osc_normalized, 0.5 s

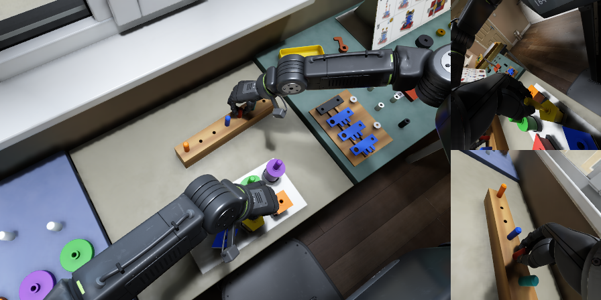R 592 -107 850, 0 0 -100, 70 71 0, 8, tips 12 30 105, 21 50 106, 5 50 105, -8 34 51, -18 34 46. L 330 37 938, -1 -1 -100, 26 97 -1, 8, tips 13 -28 105, 20 -52 105, 5 -46 106, -8 -35 50, -18 -34 45. Base. Camera 300 172 1535, 29 -24 -93, -54 -84 5

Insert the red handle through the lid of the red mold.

[0.000, 0.000, 0.000, 0.000, 0.000, 0.000, 1.00, 0.000, 0.000, 0.000, 0.000, 0.000, 0.000, 0.000, 0.000, 0.000, 0.000, 0.007, -0.009, 0.000, 0.000, 0.000, 0.000, 0.001, -0.236, 0.000, 0.000, 0.000, 1.00, -0.003, 0.013, 0.006, 0.000, 0.000, 0.000, 0.000, 0.000, 0.000, 0.000, 0.000, 0.000, 0.000, 0.000, 0.000, 0.000, 0.000, 0.000]
